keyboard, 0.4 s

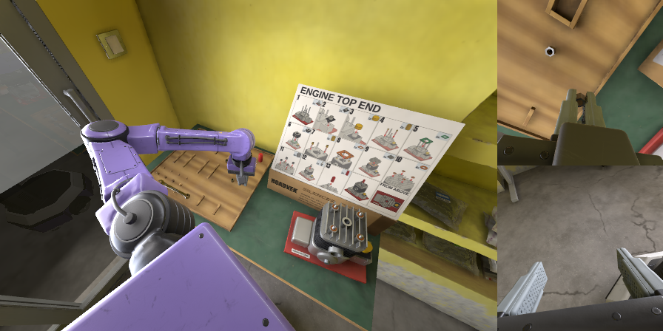R 83 1003 -390, -61 57 -55, -68 0 74, 94. L -22 589 414, 1 100 0, 99 -1 -14, 12. Base. Head 48 50. Camera 1490, 0 77 64, 100 0 0

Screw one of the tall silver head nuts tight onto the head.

L> d65 r50 s62 e1 x12
